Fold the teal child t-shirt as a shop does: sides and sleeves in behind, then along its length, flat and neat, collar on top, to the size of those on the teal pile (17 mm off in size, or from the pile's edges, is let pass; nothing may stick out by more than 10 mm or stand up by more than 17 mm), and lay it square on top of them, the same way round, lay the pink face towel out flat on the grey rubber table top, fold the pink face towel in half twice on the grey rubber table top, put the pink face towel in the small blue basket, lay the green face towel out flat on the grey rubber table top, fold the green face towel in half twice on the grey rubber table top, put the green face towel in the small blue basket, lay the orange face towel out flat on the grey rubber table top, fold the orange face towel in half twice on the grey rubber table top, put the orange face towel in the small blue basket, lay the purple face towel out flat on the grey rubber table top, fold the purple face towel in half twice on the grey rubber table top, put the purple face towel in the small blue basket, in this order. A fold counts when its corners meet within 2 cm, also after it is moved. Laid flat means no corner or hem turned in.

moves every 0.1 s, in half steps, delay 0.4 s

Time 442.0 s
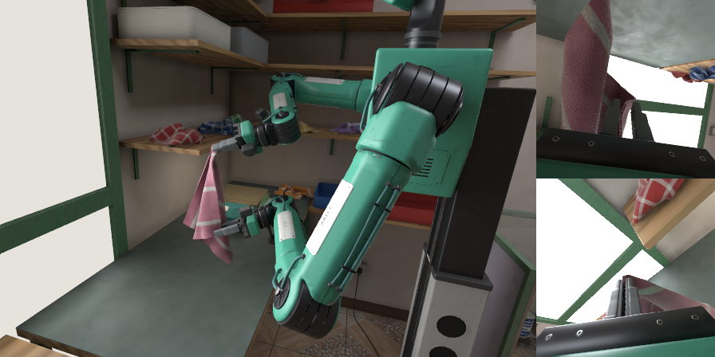C517 R468544464407534510530560574003e521496547 L470603454406534494506500400018e527591365

hold
hold
hold
hold
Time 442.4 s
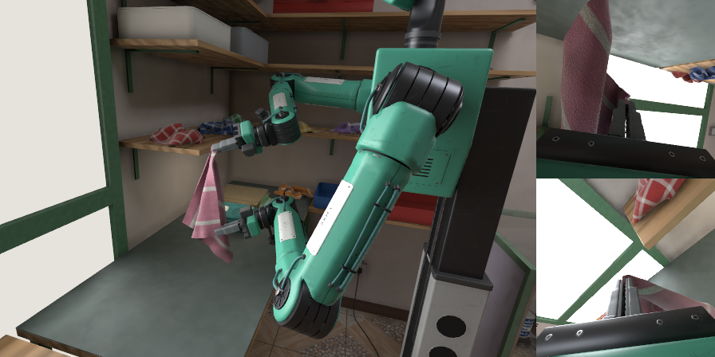C517 R468544464407534510530560574003e521496547 L470603454406534494506500400003e527592365

hold
hold
hold
hold
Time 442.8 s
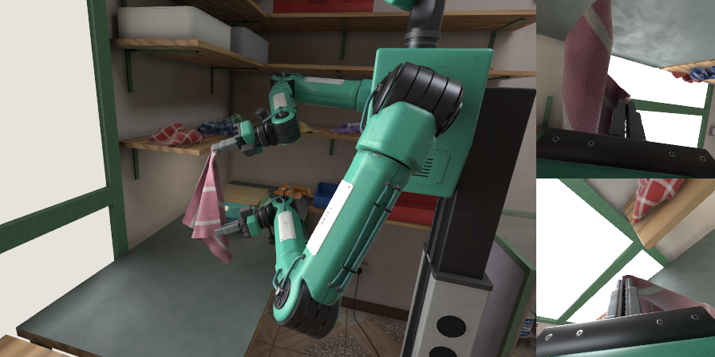C517 R468544464407534510530560574003e521496547 L470603454406534494506500400003e527592365

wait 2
R504500502497502500500 L499496493494504499500
R504502505493504501500 L497494487487510500500
R505504509491506502500 L495490481482514499500
R506506511488508501500 L494488476476516498500e472476464
R506506511488508501500 L494486476474518500500
